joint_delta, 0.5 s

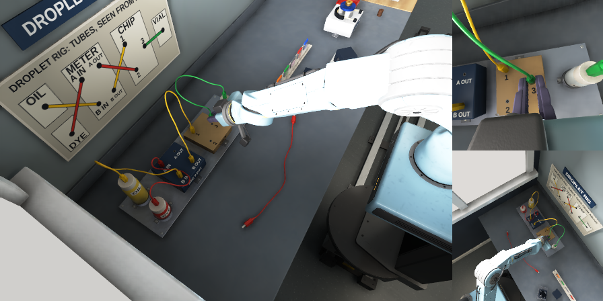R joints -50 48 -36 99 -14 -8 51, 683 246 921, 76 4 -65, 4 -100 -1, 12. Torso joints 496. Camera 351 620 1545, 32 -41 -85, -84 -54 -6

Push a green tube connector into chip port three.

R492517489501512489504488
